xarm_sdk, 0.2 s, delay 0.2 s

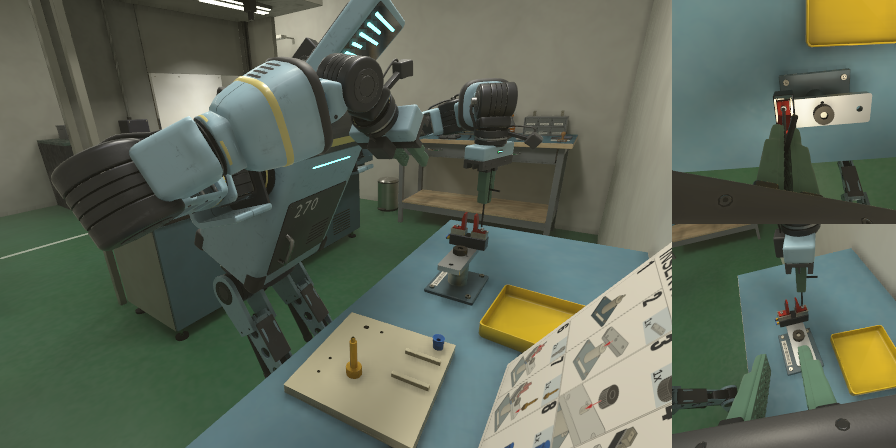R 409 -117 326, 17 78 -61, 99 -15 7, 28. L 503 101 208, 0 2 -100, -39 -92 -2, 3. Base. Camera 625 -714 434, -51 79 -34, 85 53 -4
right.set_servo_cartesian([409.1, -116.9, 326.4, 173.1, -52.3, 86.5])
right.set_gripper_position(218)
left.set_servo_cartesian([503.2, 101.2, 207.7, -179.0, 0.4, -23.1])
left.set_gripper_position(26)
base.move(0.0, 0.0, 0.0)

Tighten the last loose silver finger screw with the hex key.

right.set_servo_cartesian([409.4, -117.1, 325.9, 173.2, -52.3, 86.4])
left.set_servo_cartesian([504.5, 100.9, 207.7, -179.3, -0.3, 27.8])
left.set_gripper_position(0)
base.move(0.0, -0.2, 0.0)
